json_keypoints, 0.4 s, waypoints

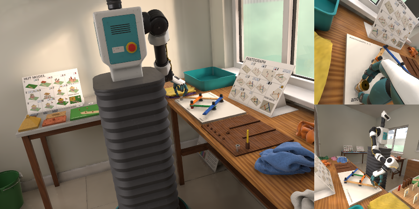R 427 -396 61, 0 0 -100, -49 -87 0, 31, tips 16 24 124, 24 70 126, 6 70 126, -10 41 61, -22 40 54. Base. Camera -1266 114 634, 92 -18 -34, -24 -96 -12
{"arm": {"points": [427.5, -396.7, 181.3, 439.7, -374.0, 61.3, 415.0, -418.6, 61.2], "thumb": [15.6, 23.8, 124.3], "index": [24.0, 69.7, 125.6], "middle": [5.6, 69.9, 125.7], "ring": [-9.9, 40.7, 60.8], "little": [-21.6, 39.6, 54.0]}, "base": [0.0, 0.0, 0.000]}

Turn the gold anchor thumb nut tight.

{"arm": {"points": [426.5, -397.0, 181.0, 421.8, -372.1, 61.0, 431.5, -421.5, 60.9], "thumb": [14.7, 24.3, 124.3], "middle": [6.6, 69.8, 125.7], "ring": [-9.9, 40.7, 63.9], "little": [-21.5, 39.2, 58.9]}}
